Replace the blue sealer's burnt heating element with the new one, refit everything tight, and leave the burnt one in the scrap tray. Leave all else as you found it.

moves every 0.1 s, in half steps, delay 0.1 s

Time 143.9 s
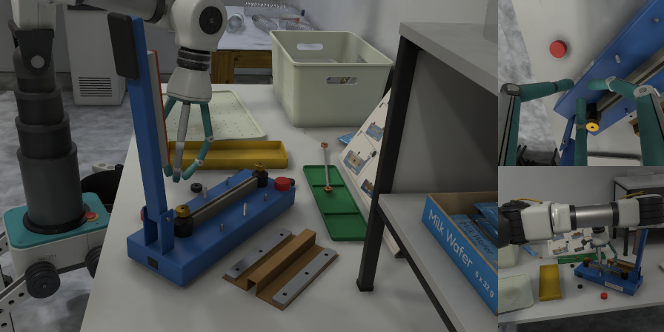C527 R468616462486597481582501443027t500479699i517510700m483510699e394518447

R498494501480648472500e494524499
R498494501479648471500e496528501
R498494501479648471500
R498494501479648471500e496526501
R502494496479638474500
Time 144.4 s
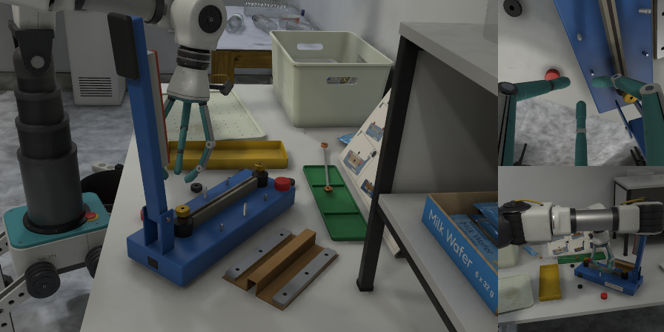C527 R467616462486597482495481402035t500476700i521512700m479512700e392522447

R509494472474600487500
R516496443473556501500e547500501
R521496421478522508500e548496502
R522496410e530498502
R520494404e517498502
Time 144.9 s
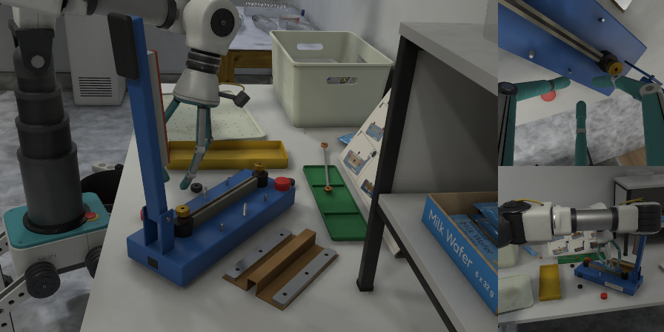C527 R470615453481595475446468422035t500476700i521512700m479512700e396524448

R518492408e508500501
R513492436
R507494464
hold
hold
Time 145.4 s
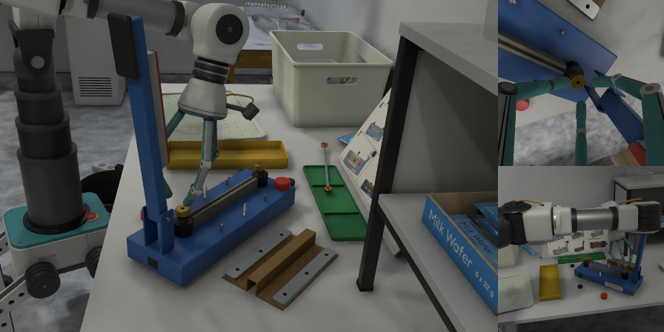C527 R473615439480594473446467423035t500476700i521512700m479512700e398523448

hold
R497500503
R497514503
R497530503500500503500
R497538503
R497536503
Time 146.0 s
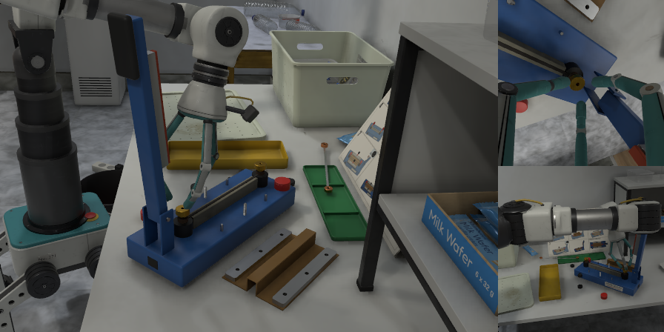C527 R473616439480594473446466423035t500476700i521512700m479512700e398523448

R498524501
hold
hold
hold
hold
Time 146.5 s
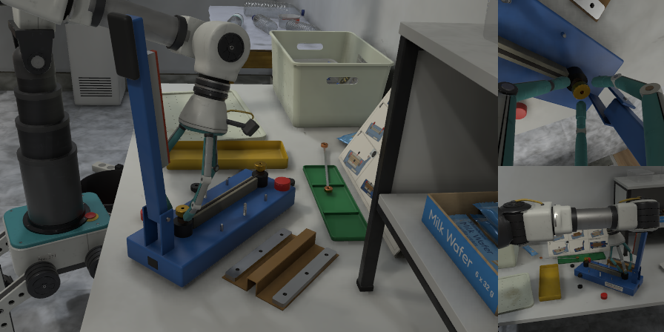C527 R473622439479594473446466423035t500476700i521512700m479512700e400523448

Rt500504500i497498500m503498500
Rt500506500i495497500m505497500
Rt500506500
Rt500506500i495497500m505497500
Rt500506500i495497500m505497500
Rt500501500i495497500m505497500
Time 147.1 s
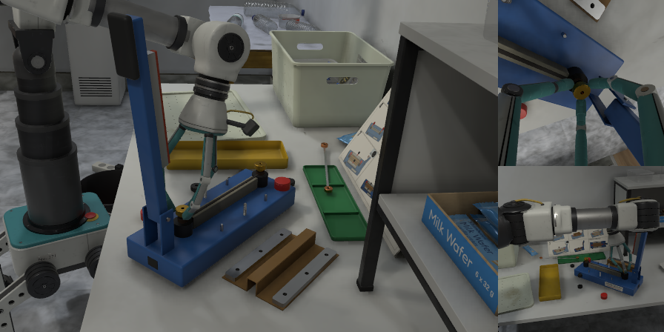C527 R473622439479594473446466423023t500482700i516509700m485509700e400523448

Rt500505498i495497498m505497498
Rt500509496i490494495m509494495
Rt500514495i485492493m514492493
Rm514492494
R497496503501494502500t500512496
R497494503509458511500i486493495e503502500
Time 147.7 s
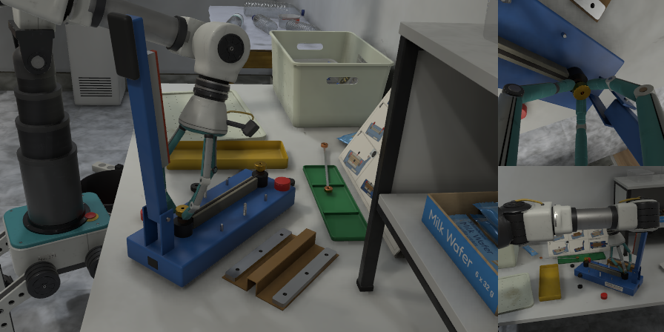C527 R473622439479594473446466423019t500484699i514508699m487508699e400523448

R497494503519416523500m513492495
R497494503526380533500
R497494503529364539500i488490495e514484501
R498494501530358540500i490487495m516497495
R500496503531358542500
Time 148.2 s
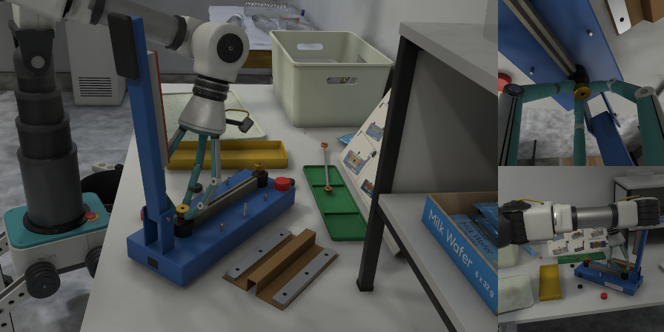C527 R472622439479594473497472404018t500485699i512511699m486506699e400521448

R498496501531356542500e514484501
R500496503531356542500t500509497i489490496m512496496
R498496504531356542500t500507498i491493497m510497497e511490501
R497496503530364540500t500507498i487493495m511494496
R497496503522400531500t500506498i489493496m510495497
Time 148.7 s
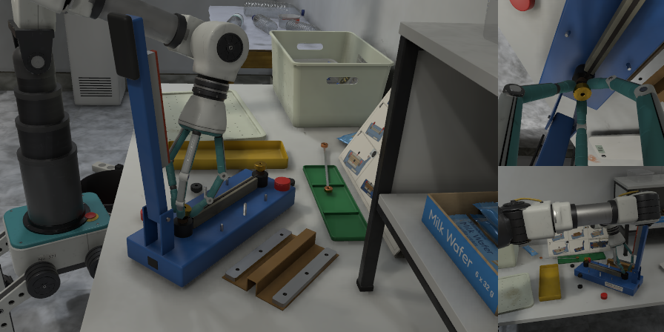C527 R473622439480594473583501444018t500486699i515508699m487509699e402517448

R498496504514442517500t500505498i492497497m513492495
R498496504t500505498i490497497m514491494
Rt500506498i489497496m516489493
Rm516490494
Rm514492495
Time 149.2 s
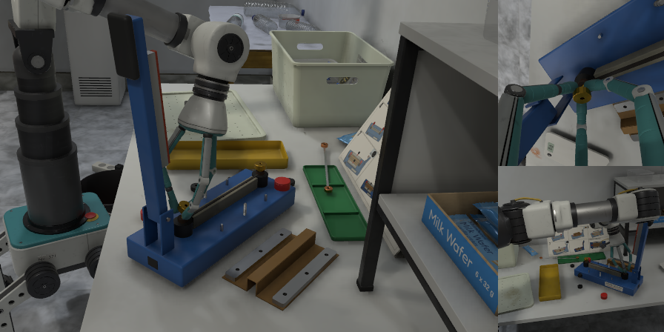C527 R473622439479594473597517485013t500489698i511505698m486509699e403516448

Rt500503500i495498499m507496498
Rt500495501i507502502m491506503
Rt500494501m490506503
Rt500494501i508503502m491505502
Rt500491502i508505502m493504501
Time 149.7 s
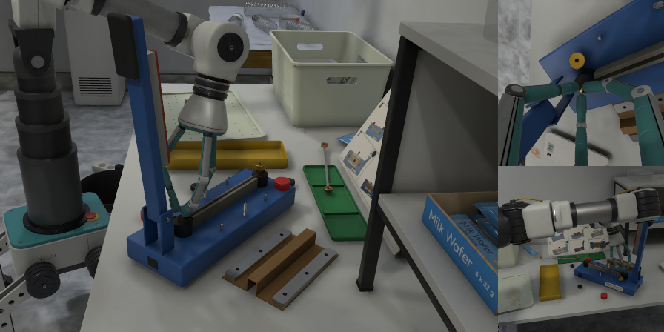C527 R472622439479594473597517485011t500489697i510505697m488507698e403516448

Rt500492501i507505501
Rt500494501i505504501
hold
R497496500505500496500m499500500
R495494497514500489500t500499500
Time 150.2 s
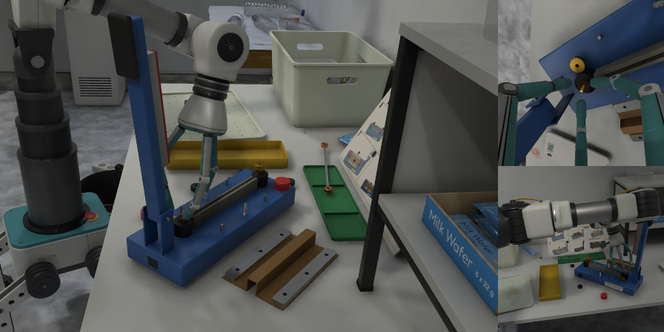C527 R472622439479594473597517485030t500479699i519511699m482511699e403516448

R493492495519500485500
hold
hold
hold
hold
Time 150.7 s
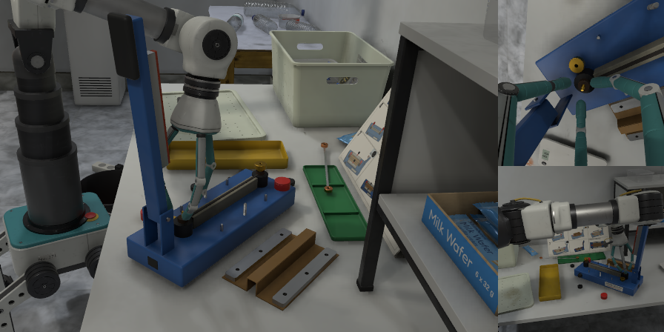C527 R472621439486597481598512486032t500478699i519511699m481511699e396516448

hold
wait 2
Rt500505500i496498500m504498500
hold
Rt500505500i496498500m504498500
Rt500505500i496497500m504498500
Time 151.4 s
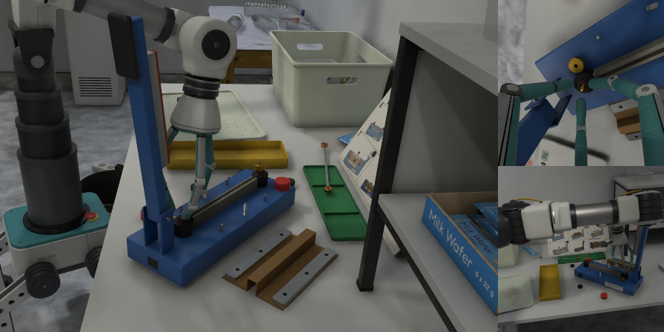C527 R472621439486597481598512486023t500482699i516509699m484509699e396516448

Rt500505500i496497500m504498500
Rt500505500i496497500m504497500
Rt500505500i495498500m504497500
Rt500505500i495498500m504497500
Rt500505500i495498500m504498500
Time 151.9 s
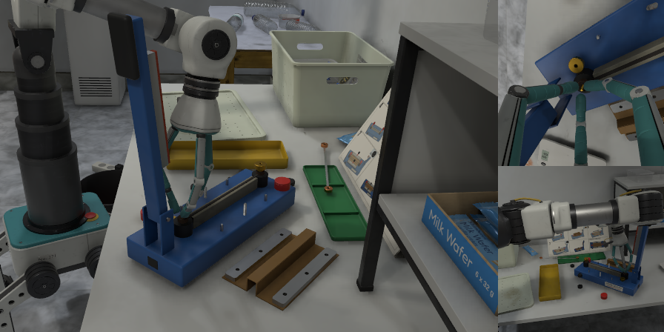C527 R472621439486597481598512486008t500491699i509505700m490505699e396516448

Rt500505500i496497500m504498500
Rt500505500i500499500m504498500
Rt500499500m504498500
Rt500504498i493496497m505497498
Rt500508496i487493495m509495495
R498496501
R498492501t500506498i490495496m507497497
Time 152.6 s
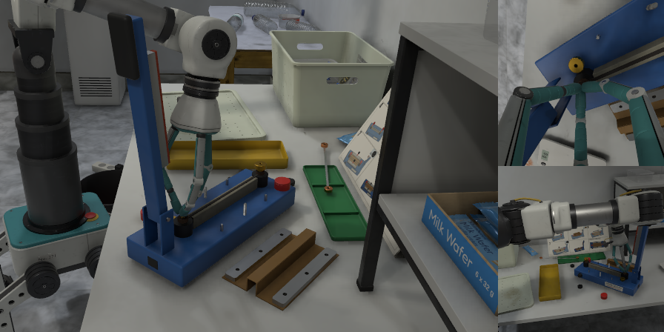C527 R472621439486597481598512486000t500495699i506503700m495502699e396516448

R497494500i492497497
Ri492496497
hold
Rm507496497
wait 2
R496492508500504497500t500504499i494496497m505497498e497508500
R493488513498512494500t500495499i502501498m498501499e486508499
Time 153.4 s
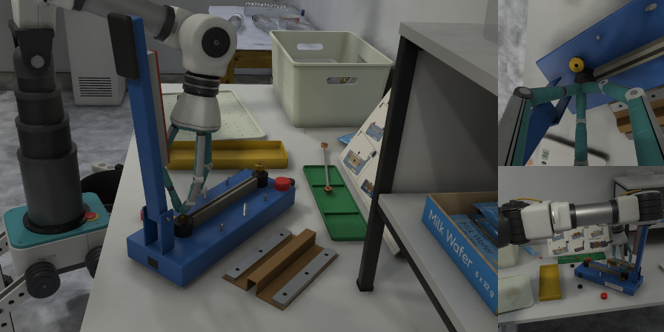C527 R472620439486597481598512486000t500496699i505503699m495503699e396516448

R486488521496522485500t500486501i511506500m489506501
R480492524494532479500t500483501i514508501m486508501
R476498524491540476500
R472500525491544473500
R472502525491544473500i501501500e446510503
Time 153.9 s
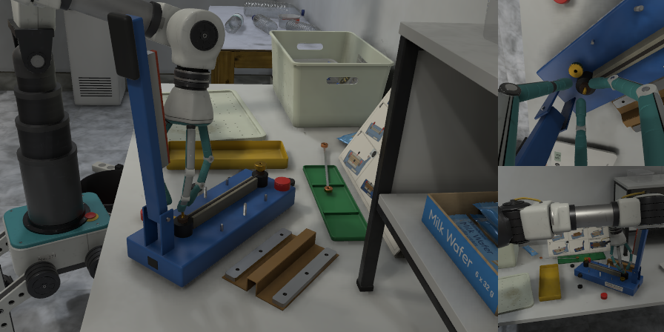C527 R470619442492598480596502472030t500478700i518510700m482510700e389516447

R473502524491542473500e450516505
R480504516495530481500
R489506509497518490500
hold
R498504501
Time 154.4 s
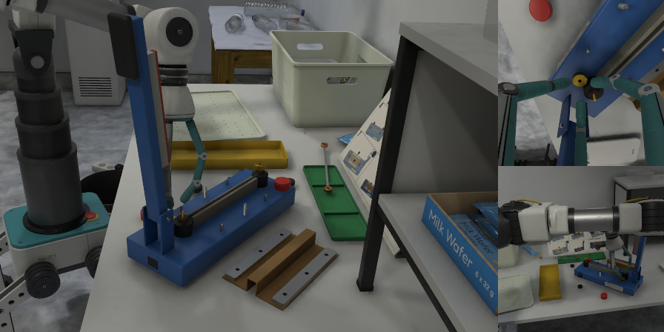C527 R467620446501597476585486449032t500477700i519511700m480511700e380518448

hold
hold
hold
R499510498
R496522495499500498500
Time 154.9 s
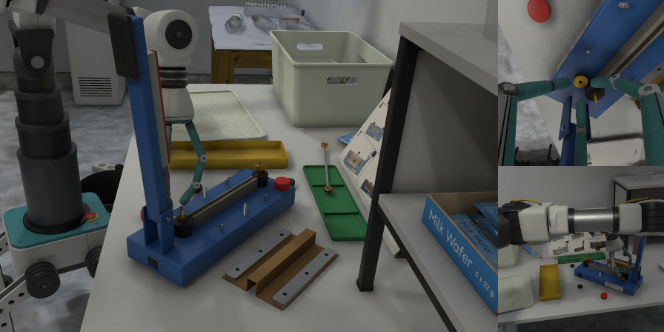C527 R467621445501597476584486448032t500477700i519511700m480511700e380518448

R497534493
R497538490
R499534493
R499528496
R498520501
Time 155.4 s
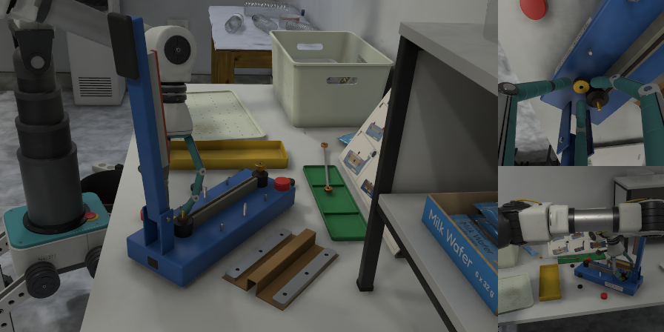C527 R466628444501597475584486448032t500477700i519511700m480511700e382519448

R498514501e507514499
Re504510499
R498502501
hold
hold
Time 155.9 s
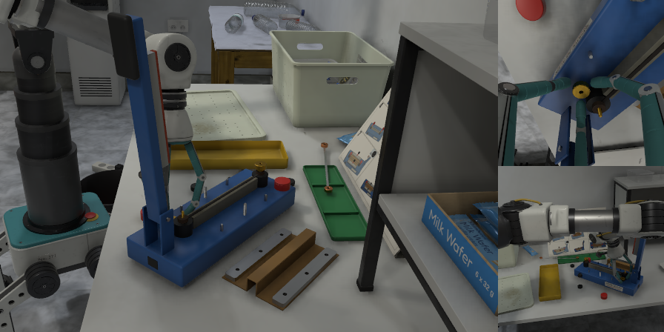C527 R466630444502597475584486448032t500478699i519511700m480511700e382520448

hold
Rt500505500i495497500m505497500
hold
Rt500505500i495497500m505497500
Rt500505500i495497500m505497500
Rt500501500i497499499m502499499
Rt500505498i492496497m508496497
Rt500509497i487493495m513493495
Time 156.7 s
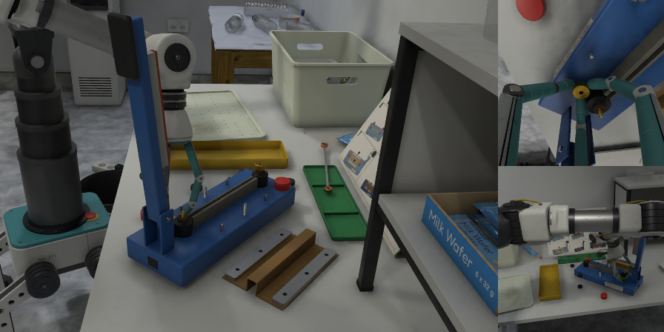C527 R466630444501597475584486448021t500483700i515508700m485508700e382520448

Rt500511496i485491494m515492494
hold
hold
Rt500509497m513492495
Ri485492494
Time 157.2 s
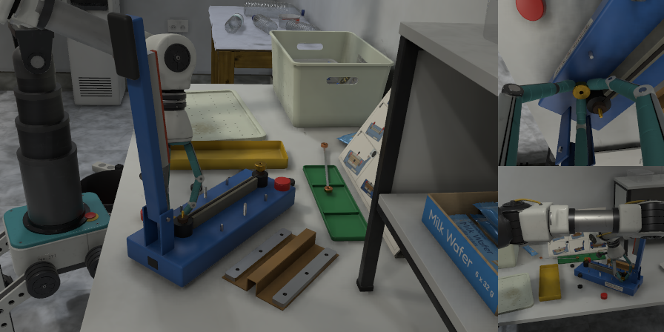C527 R466630444502597475584486448019t500485699i514508700m487508699e382520448

hold
hold
R498484507
R497472515
R494456533
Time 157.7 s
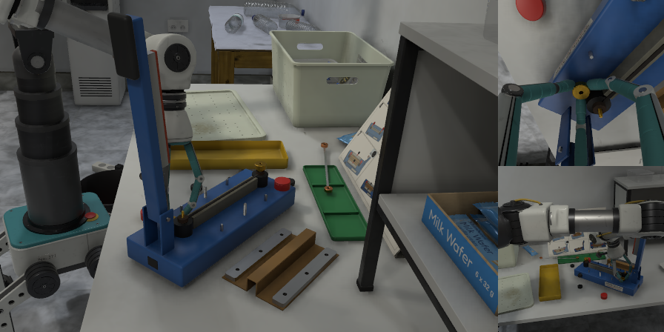C527 R466630444502597475584486448019t500484699i514508699m486508699e382520448

R491452553
R492460576e503500500
R491476594e517506499
R491494610e532514498
R492508617e546514496
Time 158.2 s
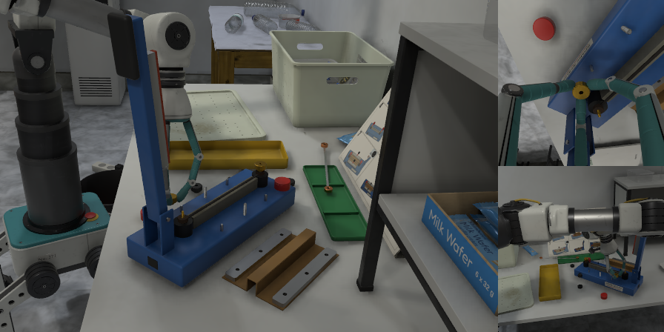C527 R465623454502597475584485448019t500484699i514508699m486508699e381519448

R493522616e559514496
R493536606e568516499
R492558592e575516501
R491574574e578518504
R491578559e578504504
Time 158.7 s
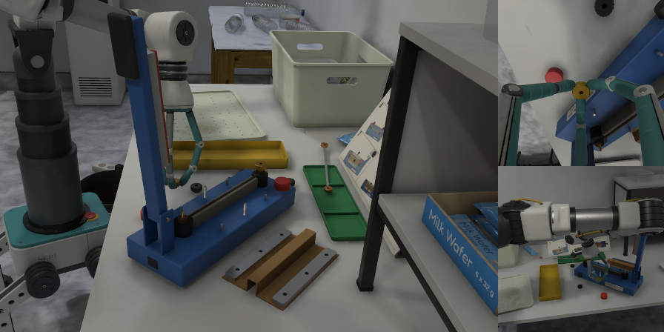C527 R464628475502597475584485448019t500484699i514508699m486508699e392521447

R491572543e577492507
R494558528e565488507
R494542515e549486507
R497524505
R497510503
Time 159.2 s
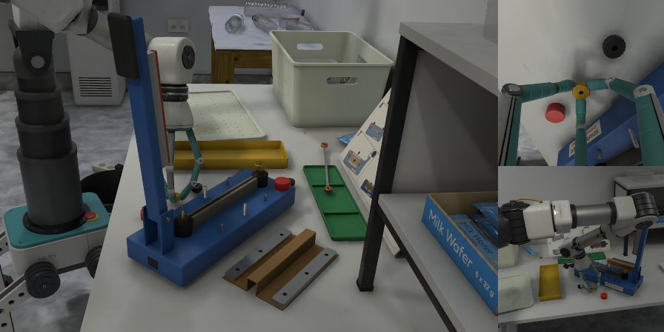C527 R463642483501597475584485448019t500484699i514508699m486508699e406521449

hold
hold
Rt500507498i490494496m510494496
Rt500502499i497498499m504498499
Rt500499500i501500500m499500500
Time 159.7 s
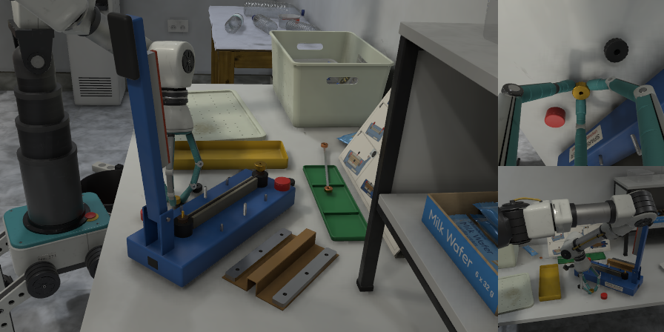C527 R463643483502597475584485448019t500484699i514508699m486508699e408520449

R498500501t500499500i501500500m499500500
Rt500498500i502501500m499501500
Rt500497500i502501500m499501500
Rt500493500i506503500m495503499
Rt500491501i508504501m496503500
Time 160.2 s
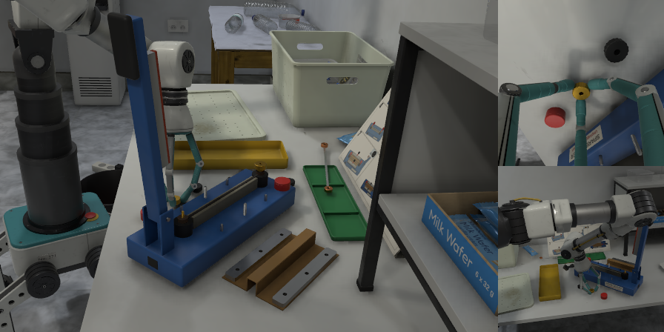C527 R463643483502597475584485448023t500483698i515509699m483509700e408520449

Rt500491502i508504501m497502500
Rt500492502i506503501
R498500501501500502500t500492502i505502501m499500500
R500492500505508506500t500492502
R502484499510516510500t500492502
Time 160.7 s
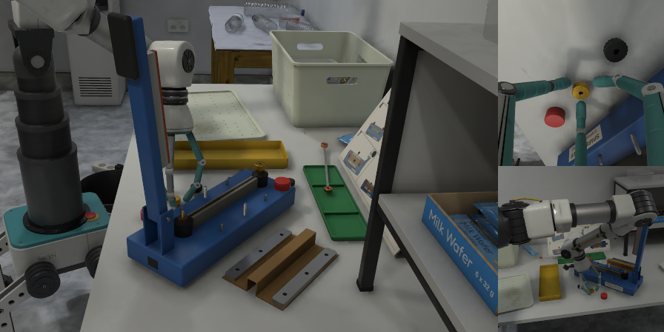C527 R463643483501597475584486448036t500477699i522513699m479512699e408520449

R505474496516524513500t500499500i498499499m503499499
R506466495517526512500t500510498i490495498m508496498
R509450498515534506500t500514496i486492496m513493496
R514434499510540500500t500500501i501500500m498501501e463508496
R524424504505546493500t500495502i506503502m492504503
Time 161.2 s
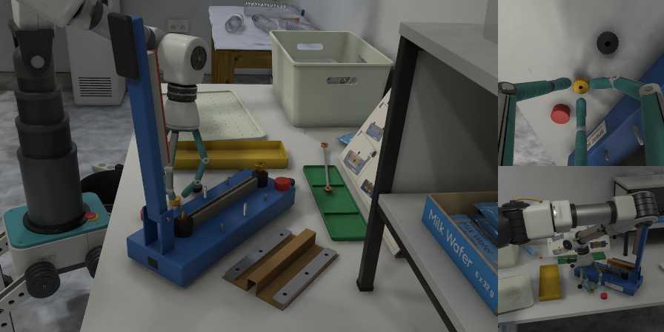C527 R464638483492599485577496436022t500480698i515509698m487508697e404520448

R534422504504548492500m491505503
R547428504502548490500t500499500
R558434505502548490500
R568446504501550492500
R576456505504550492500e541520506
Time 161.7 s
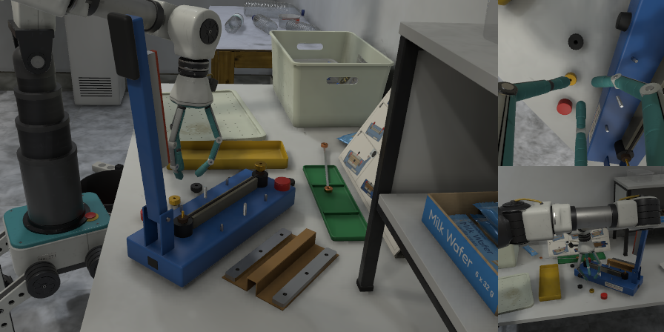C527 R471625484493599491553495415035t500475700i521512700m479512700e400521448

R582464506504550492500
R582470506504550492500
R582472506504550492500
R583474507504548492500
R585480506504548492500
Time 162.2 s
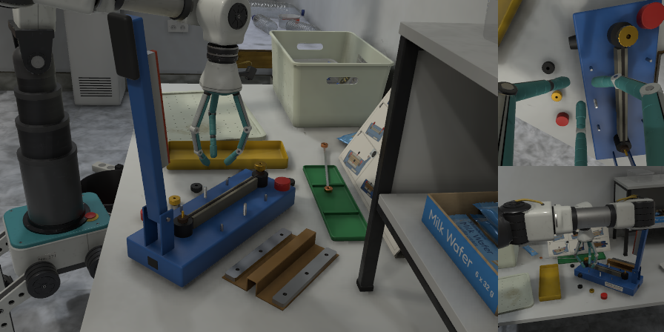C527 R487618485496600495521496402035t500475700i521512700m479512700e409524449

R585486506505550493500
R587492506505550493500
R582494506505548493500e563504518
R559494503503534495500e547504516
Re525506508
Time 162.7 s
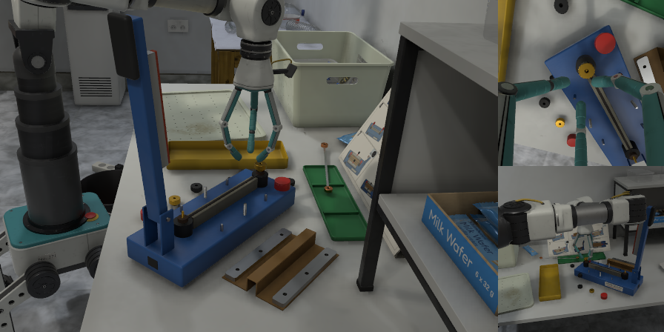C527 R504616486499600499487498401035t500475700i521512700m479512700e421524452

hold
hold
R498496501
hold
R498506501500500500500
R497522503
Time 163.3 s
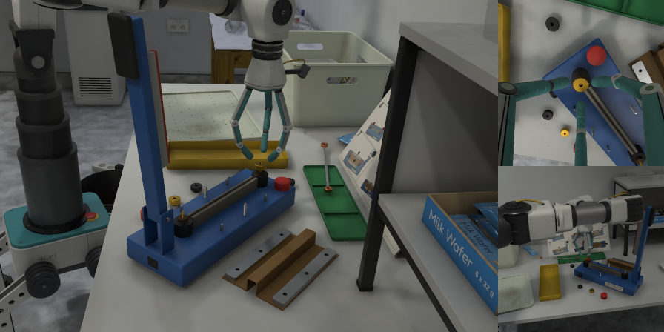C527 R509615486500600500479500402035t500475700i521512700m479512700e424525453

R496534501
R496538501
R497528500
R497516500
hold
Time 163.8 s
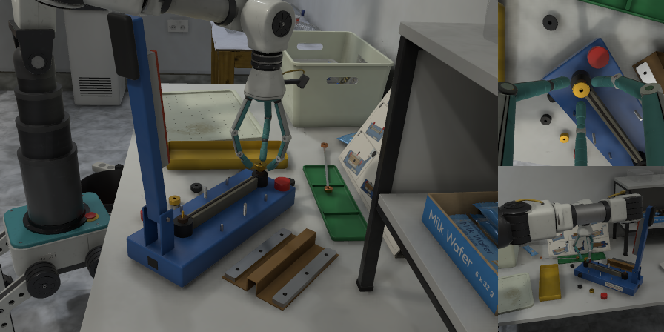C527 R508621486500600500479500402035t500475700i521512700m479512700e425524454

hold
hold
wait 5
Rt500505500i495498500m505497500
hold
Rt500505500i495497500m505497500
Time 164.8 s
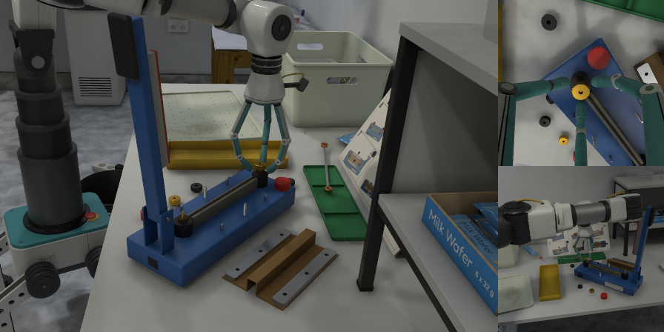C527 R508622486500600500479500402033t500477700i520511700m480511700e425524454

Rt500505500i496497500m505497500
Rt500505500i496497500m505497500
Rt500501500i499500500m501499500
Rt500505498i493496497m508496497
Rt500510496i487492495m514492494
Rt500514495i482489493m519489492
hold
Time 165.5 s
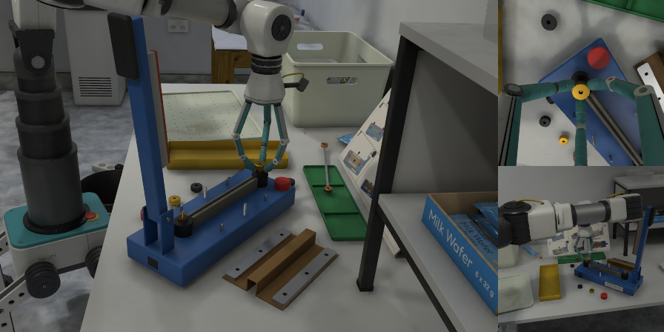C527 R508622486500600500479500402019t500484699i514508699m486508700e425524454

R496496501500494500500t500511497i486491495m516492494
R496496501500482500500t500509497i489493496m513493495
R496496501500454500500
R496496501500416500500
R496496501500382500500m513494495e506500501
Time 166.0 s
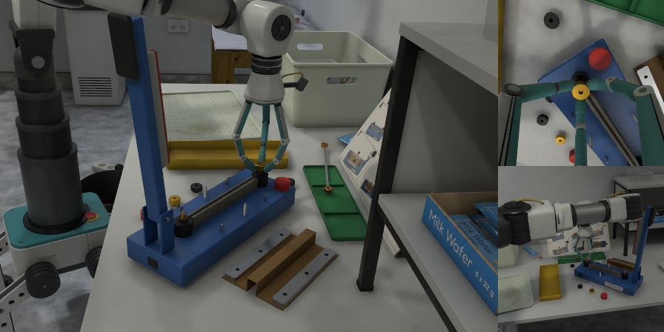C527 R508622486500600500487500401019t500484699i513508699m486508700e425524454

R497496503500362500500
R497496503500356500500
R497496500500352500500e506500501
R497496500498352501500t500510497i486491494m514492494
R497496500498352501500t500511496i484490493m516490493
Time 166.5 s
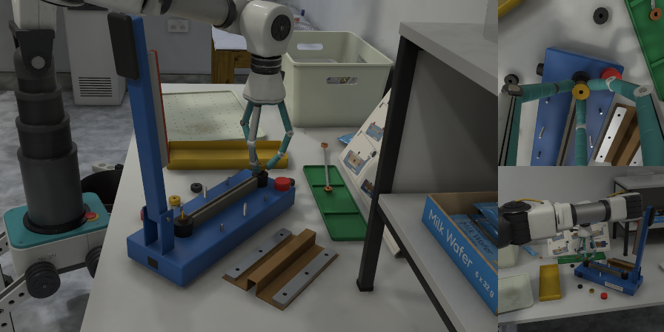C527 R508622486500600500567500426019t500484699i514508699m487508700e425523454

R497496500498352501500t500513496i482489493m518490493e506502501
R497496503501352502500m517490493
R496496501501350502500
R496496501501350502500t500511497i484491494m516491494
R496496501500350500500t500512496i483489493m518490493
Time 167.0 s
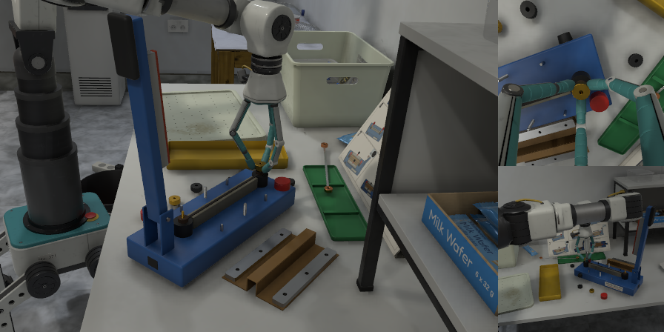C527 R508622486500600500599500516018t500484699i514508699m487508699e425523454

R496496501500352500500
R498496501500352500500
R498496501500352500500
R498496501500352500500
R496496501500350500500e502510499
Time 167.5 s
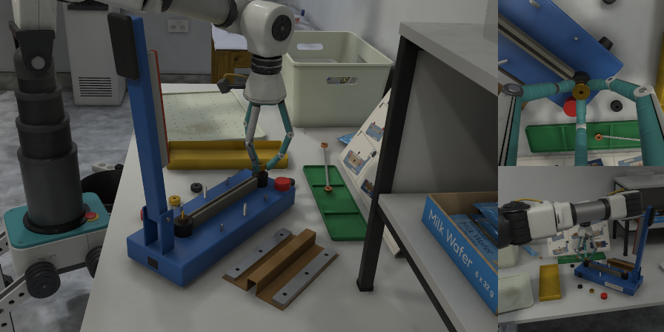C527 R508622486500600500539500592018t500485699i513508699m486508700e426522454

R496496501500350500500t500508498i488493495m513493495
R496496501500350500500t500509497i486492494m515492494
R496496501500352500500t500511497i485491494m517491494e503504500
R498496501499352498500t500513496i483489493m519490492
R498496501499352498500
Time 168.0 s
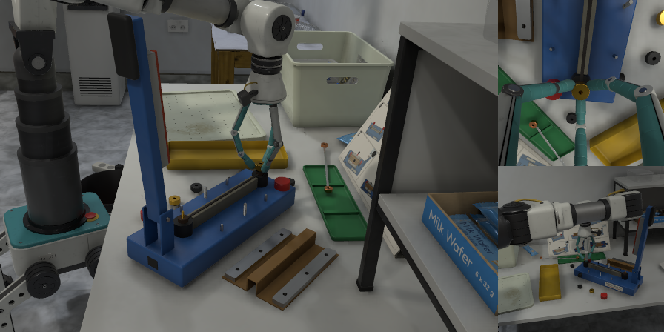C527 R508622486500600500443500582019t500484699i513508699m486508700e426522454

R498496501500352500500e503500500
R497496500500352500500
R497496500500350500500
R497496500500374500500t500508498i489493496m513494496
R496496501500418500500t500510497i487492495m515493495
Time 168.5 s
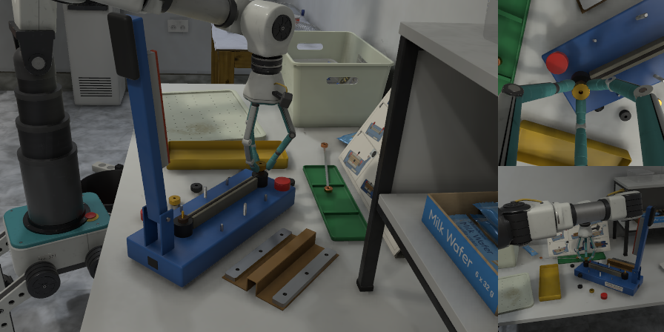C527 R508622486500600500400500497018t500484699i513508699m486508699e426522454

R497496503500460500500t500509497i489493495m513494495
hold
hold
hold
R497496500500504500500t500506498i491494497m509495497
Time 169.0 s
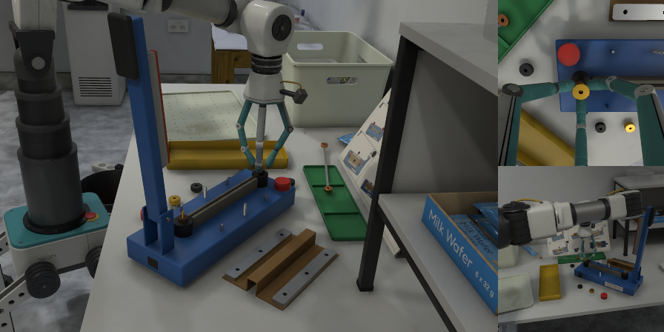C527 R508622486500600500408500461019t500484699i514508699m487508699e426522454

R497496500500514500500t500502499i497498499m503498499
R497496500500552500500t500499500i500501500m499500500e502506499
R498496501499594498500t500499500i501501500m499501500
R498496501499626498500t500498500i501501500m498501500
R496498501499642498500t500498500i502501500m498501500e503504500
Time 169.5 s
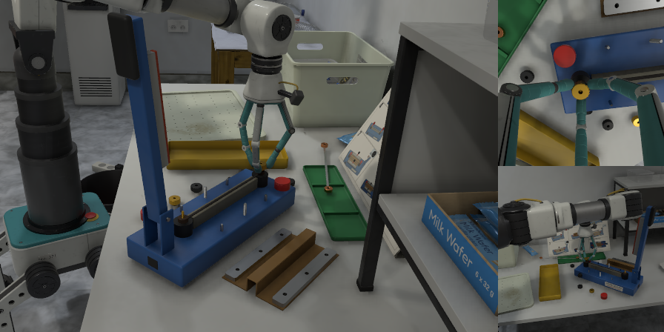C527 R508622486500600500402500482022t500482699i515508699m485509700e426522454

R497498503500648500500t500497500i502502500m498501500
R497496503500650500500t500498500m497501500
R498496501500650500500i502501500e503504500
R498496501500650500500
R498496501500650500500
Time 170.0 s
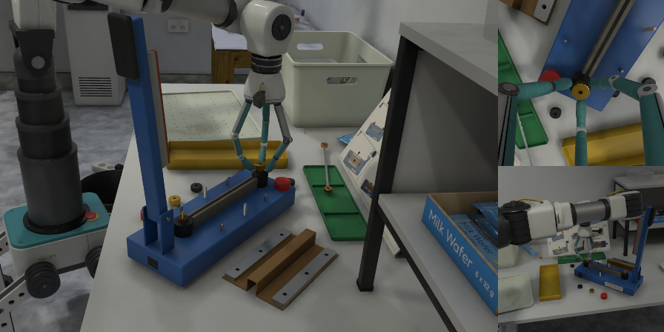C527 R508622486500600499430500571029t500479699i518510699m481511700e426522454

R497496500500650500500e502504499
R497498500499650498500
R497498500499652498500
R497498503499652498500e502504499
R497496503500650500500
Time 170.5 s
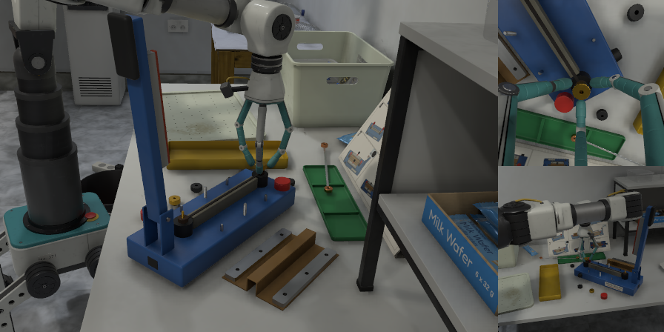C527 R508622486500600499524501597030t500479699i519510699m481511700e426523454

R497496503502650499500
R497496500502650499500
R497498500500650500500
R497498500500650500500
R498498501500650500500
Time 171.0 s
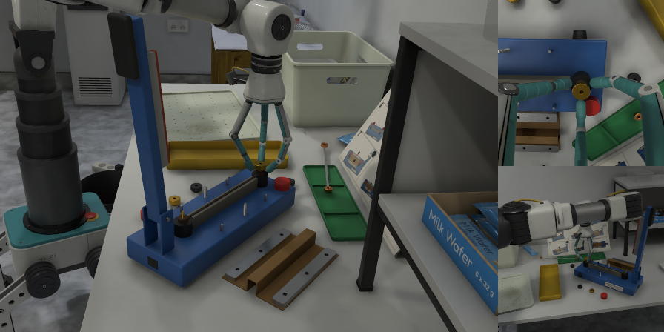C527 R508622486500600500595500531030t500479699i519510699m481511700e425523454

R498496501499650498500
R497496503499652498500
R497496503499650498500
R496496501499650498500
R497496500500650500500
